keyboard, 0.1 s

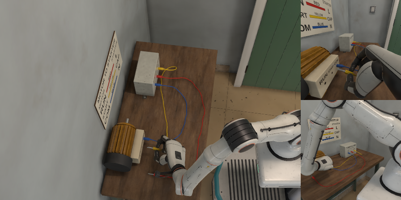R -82 1786 639, -56 75 36, 26 -25 93, 0, tips 25 50 155, 26 79 157, 9 64 91, -14 61 80, -32 59 73. Base. Camera 1848, -6 89 45, 100 6 0

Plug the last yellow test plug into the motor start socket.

> a1 f3 w1 k1 e1 l4 little 0 -1 1
